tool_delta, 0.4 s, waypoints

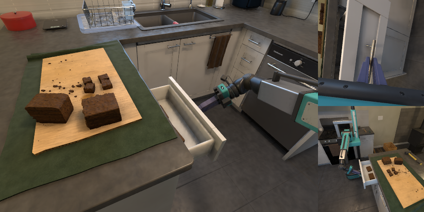R 195 561 563, -82 55 -17, 51 83 22, 11. Camera 601, 1 68 73, 100 -2 0

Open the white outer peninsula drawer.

R514557418498501500490
